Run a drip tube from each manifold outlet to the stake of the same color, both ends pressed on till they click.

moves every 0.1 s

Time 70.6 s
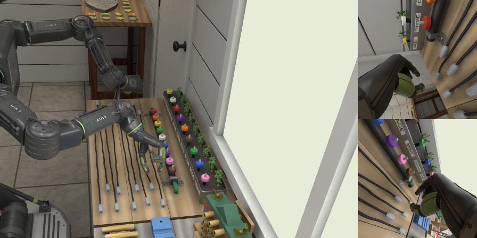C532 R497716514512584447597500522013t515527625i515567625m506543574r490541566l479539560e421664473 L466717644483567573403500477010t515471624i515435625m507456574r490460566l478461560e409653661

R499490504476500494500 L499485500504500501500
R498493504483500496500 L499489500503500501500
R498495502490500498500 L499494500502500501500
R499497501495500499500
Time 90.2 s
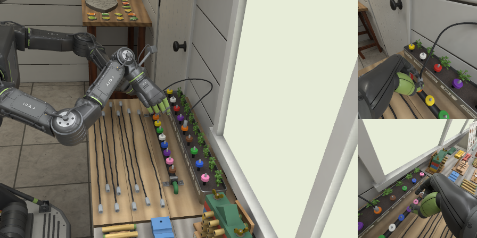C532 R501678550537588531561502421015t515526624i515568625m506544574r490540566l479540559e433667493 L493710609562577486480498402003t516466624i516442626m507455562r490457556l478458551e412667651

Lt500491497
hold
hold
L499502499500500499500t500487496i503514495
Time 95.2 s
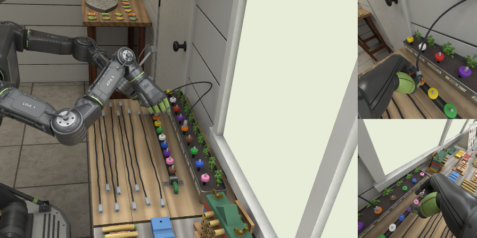C532 R501678550537588531561502421015t515526624i515568625m506544574r490540566l479540559e433667493 L492718606545589490480500402000t523451618i514432626m507455563r490457555l478458550e414668642

hold
L499500499t499475484i512552471
Lt497481490i509547478m499500499
L498500498t496488495i507540484
L498501498t496491497i506536487
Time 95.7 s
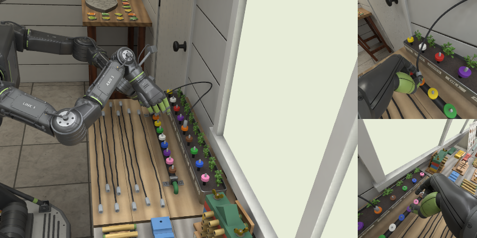C532 R501678550537588531561502421015t515526624i515568625m506544574r490540566l479540559e433667493 L492718606545589490480500402000t523451619i514432627m506455562r490457555l478458550e414668642

L499502497t496493497i505533489
L499502496t496492497i504528491
Lt497491496i502525491
L499502496t498490496i500522493m500500501
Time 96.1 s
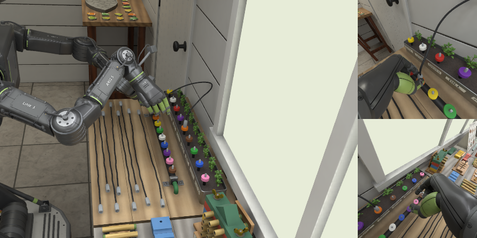C532 R501678550537588531561502421015t515526624i515568625m506544574r490540566l479540559e433667493 L492717606545589491481500402000t520459622i515435627m506455562r490457555l478458550e414668642

Lt500490496i503521494
Li503520494
Lt501488495
L498501498t500494498i501511497
L498498500t500499500i500501500
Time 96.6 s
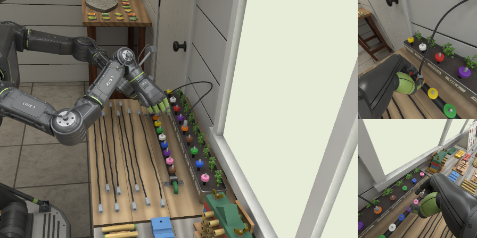C532 R501678550537588531561502421015t515526624i515568625m506544574r490540566l479540559e433667493 L492717606545589491480500402000t520458622i515434627m506455563r490457555l478458550e414668642

L498496501t500502500i500498500
L498497502t500504500i500497500
L499498503t499511501i500493499m500500502r500501502l500501501
L499498503t497512502i499496498m500501505r500501504l501503503
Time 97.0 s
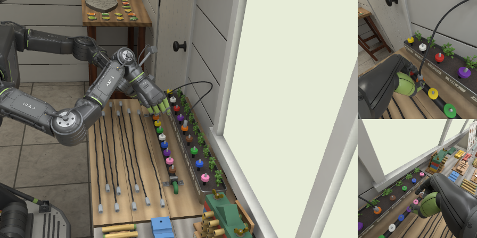C532 R501678550537588531561502421015t515526624i515568625m506544574r490540566l479540559e433667493 L492717607545589490480499402009t520466623i515429627m506455564r490458556l478459551e414668643

L499498503t496509502i499500499m500502507r500502507l500501504
Lt497505501i500503499m500502508l500501503
Lt497503500m500500506r500501503l500501506
Li500503499r500500502
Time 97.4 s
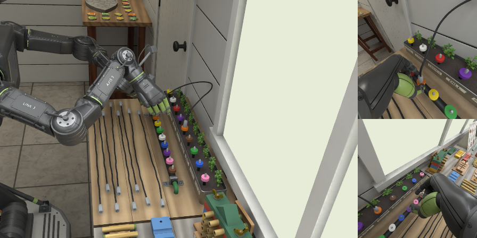C532 R501678550537588531561502421015t515526624i515568625m506544574r490540566l479540559e433667493 L492716607545589490480499402015t516473624i515430626m506457572r490460562l478461557e414668643

Li500502500r500500502
L499497501m500500501r500500502
L500494503m500500501r500500502l501500501
L501493504500500501500r500500502
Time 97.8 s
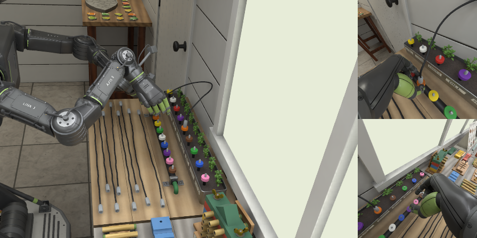C532 R501678550537588531561502421015t515526624i515568625m506544574r490540566l479540559e433667493 L493716607545589490480499402015t515474624i515432626m506456573r490460565l478461559e414668644

L500495503
hold
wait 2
L500499501t500496501i500506500
L501499501
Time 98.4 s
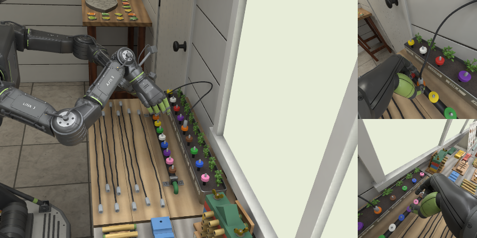C532 R501678550537588531561502421015t515526624i515568625m506544574r490540566l479540559e433667493 L493715608544589490480499402014t515473624i515433626m506456574r490460566l479461560e414667643

Lt500496500i500506500
Lt500494500i501507500
L499499501t500494500i501506500
Lt500495500i501507500
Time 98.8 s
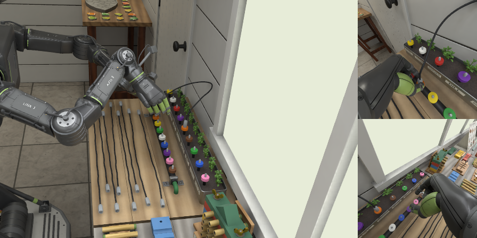C532 R501678550537588531561502421015t515526624i515568625m506544574r490540566l479540559e433667493 L494715608544589490480499402005t515468625i516440626m506456574r490460566l479461560e414667643

Lt501494498i501508498
Lt502480492i503521491m500500498r500500498l500499498
Lt504468485i506532483m500500497r500500497l500500497
Lt504464482i507534480m500500497l501500497
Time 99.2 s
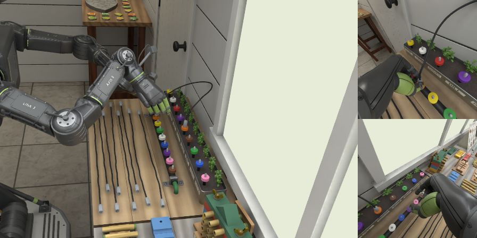C532 R501678550537588531561502421015t515526624i515568625m506544574r490540566l479540559e433667493 L494715608544589490480499402001t515466624i516443626m506456572r490459564l479461558e414667643

Lt504464482i507534480m500500497r500500497l501500497
L498499500m500500497r500500497
L497500500i507535480m500500497l500500498
L497501500m500500497r500500497l500500498
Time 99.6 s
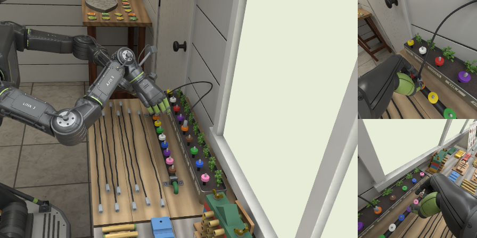C532 R501678550537588531561502421015t515526624i515568625m506544574r490540566l479540559e433667493 L494715608544589490480499402000t515465624i516443626m506456569r490460561l479461555e414667643

L497503500
L497505500m500500497r500499497l500499498
L497507499
L498509499m500500497l500499498
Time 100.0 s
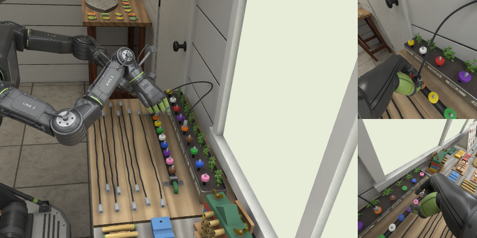C532 R501678550537588531561502421015t515526624i515568625m506544574r490540566l479540559e433667493 L493715608545589490480499402000t515465624i516443626m506456565r491459558l479460553e414668643

L498510499r499499499
hold
Lt504466483m500499499r499499499l500499499
hold
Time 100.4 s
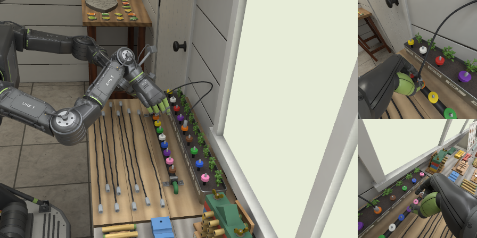C532 R501678550537588531561502421015t515526624i515568625m506544574r490540566l479540559e433667493 L493715608546588490480499402000t516465624i516443626m506456563r490458557l478459551e414668643

hold
L497511499
L497513499e500503498
L497514499
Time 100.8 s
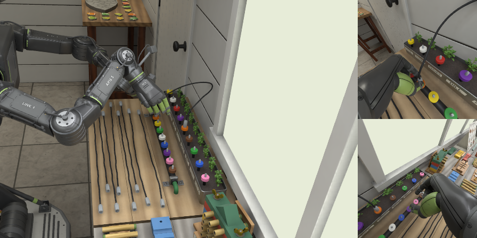C532 R501678550537588531561502421015t515526624i515568625m506544574r490540566l479540559e433667493 L493716608546588490480499402001t516465624i516443626m506455563r490458556l478459551e414668643

L497512498
L498513498
hold
L498514498
